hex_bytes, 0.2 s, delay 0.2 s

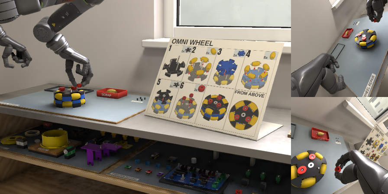R -244 255 1359, 0 100 0, 93 0 36, 13, tips 14 33 124, 24 61 125, 6 61 124, -10 43 56, -22 42 51. L -514 225 1517, 0 100 -1, -85 0 -53, 14, tips 17 -27 106, 17 -67 108, 6 -44 74, -10 -40 66, -21 -39 60. Base. Camera 361, 0 22 98, 100 1 0

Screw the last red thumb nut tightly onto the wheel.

8AB8028067F980E3C9FFF800800800800800800800800800800800800800800800800800800800800800DC0800800800800800800800800800800800800800800800800800800
